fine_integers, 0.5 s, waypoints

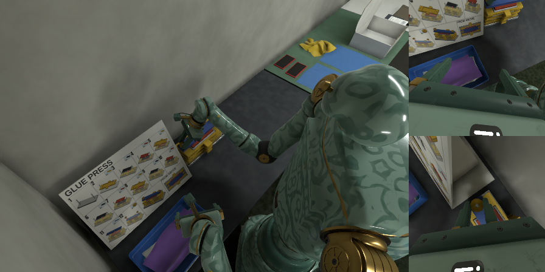R 540 -205 111, 40 29 -87, 59 -81 0, 27. L 400 109 213, 27 -57 -78, -90 -44 1, 110. Base. Camera 315 383 992, 13 -59 -80, -98 -21 0
54031,-20540,11148,-27539,-8944,-7332,2706,40042,10949,21348,22654,-14064,7879,10999,0,0,0

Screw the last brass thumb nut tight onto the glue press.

54031,-20540,11148,-28378,-7103,-7547,1606,40038,11046,21301,22653,-14064,7880,10999,1,0,1
